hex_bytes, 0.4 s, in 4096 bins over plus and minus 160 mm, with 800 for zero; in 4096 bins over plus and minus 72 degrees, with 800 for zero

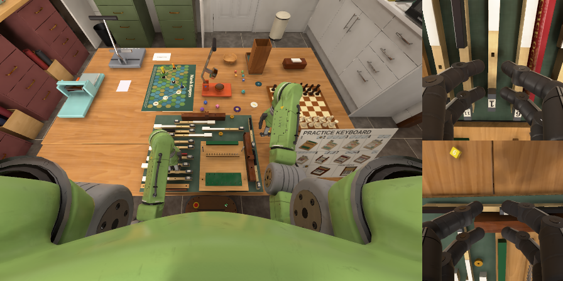R 279 632 380, 0 100 0, 0 0 -100, 21, tips 18 -18 146, 18 18 147, -18 18 147, -18 -18 147. L -184 716 230, 0 100 0, 0 0 100, 18, tips 18 17 147, 18 -17 146, -18 -17 146, -18 18 147. Base. Head 0 63. Camera 1565, 0 89 45, 100 0 0

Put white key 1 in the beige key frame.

800800800800800800D528008008008008008008008008008008008008007FA94E808801800DA8800800800800800800800800800800800800800800800800800
